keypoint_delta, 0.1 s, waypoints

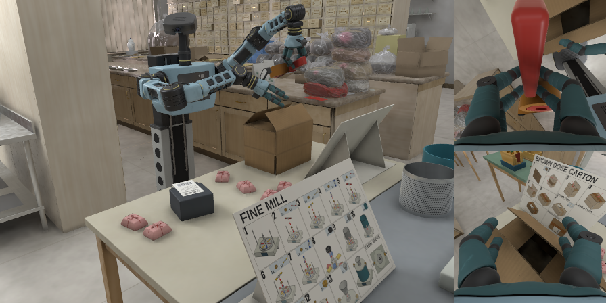R 231 302 1565, 87 49 -3, -3 -1 -100, 99, tips 19 -58 131, 19 57 132, -19 58 131, -19 -58 132. L 299 168 1676, 5 98 18, -94 11 -33, 15, tips 19 15 130, 19 -16 130, -19 -15 130, -19 16 131. Base. Camera 1396, -1 33 95, 100 3 0

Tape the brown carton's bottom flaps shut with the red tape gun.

R527539532504493505504494496t500500500i500500500m500500500r500501500 L440426463553498442523500438t500475488i500540472m500540471r500460472 B500500500
